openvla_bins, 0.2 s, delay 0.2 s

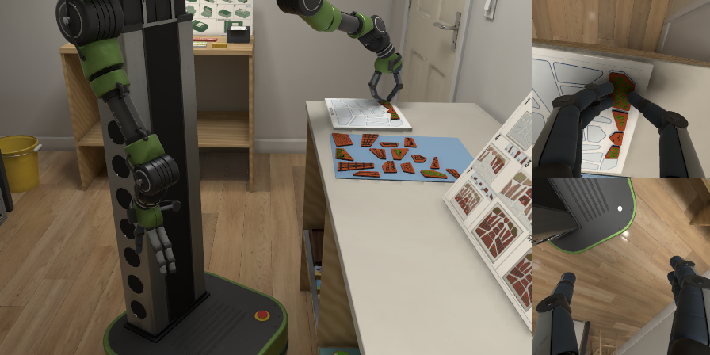R -271 191 1206, 4 95 30, 64 21 -74, 126, tips 0 -75 146, 12 74 147, -12 74 147. L 403 -274 1727, -1 90 43, 100 -1 4, 18, tips 0 17 145, 12 -19 146, -12 -18 146. Base. Camera 1347, 1 -90 -43

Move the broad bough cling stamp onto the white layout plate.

128 128 128 128 128 128 255 128 128 128 128 128 128 128 128 128 127 127 127 128 128 128 51 128 135 129 128 123 129 128 123 129 128 128 128
